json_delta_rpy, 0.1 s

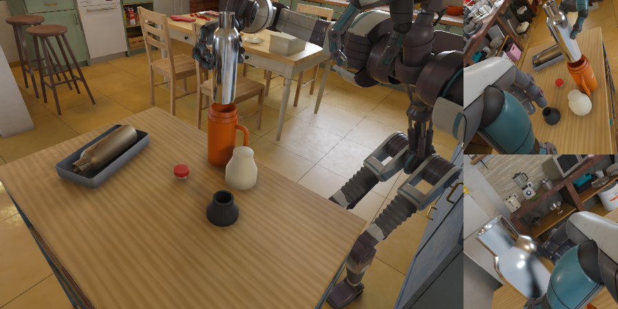R 613 -193 335, 11 90 -42, 99 -12 0, 61, tips 21 16 153, 30 97 155, 5 98 154. L 447 102 417, 0 0 -100, -82 57 0, 57, tips 21 -20 153, 34 -97 155, 9 -97 154. Base. Camera 922 501 581, -36 -72 -60, -91 41 5

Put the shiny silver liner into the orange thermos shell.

{"right": {"position": {"x": -0.9, "y": -0.7, "z": -5.7}, "grip": 0.39}, "left": {"grip": 0.49, "thumb": {"thumb_x": -0.1, "thumb_y": 1.1, "thumb_z": 0.2}}}
